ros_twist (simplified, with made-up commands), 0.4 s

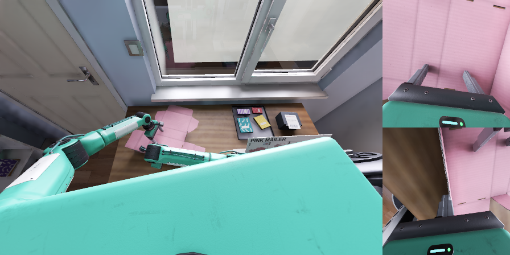R 375 98 70, 13 -6 -99, 88 -46 14, 0. L 568 119 17, -13 -25 -96, -88 47 0, 90. Base. Head -12 60. Camera 113 -13 865, 49 -10 -87, -21 -98 0

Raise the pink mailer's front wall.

right_twist: {linear: {x: 0.080, y: -0.042, z: -0.040}, angular: {x: 0.00, y: 0.00, z: 0.00}}
right_gripper: {position: 0.000}
left_twist: {linear: {x: 0.001, y: -0.001, z: 0.000}, angular: {x: 0.00, y: 0.00, z: 0.00}}
left_gripper: {position: 0.090}
cmd_vel: {linear: {x: 0.000, y: 0.000}, angular: {z: 0.000}}
head: {pan: 0.00, tilt: 0.00}
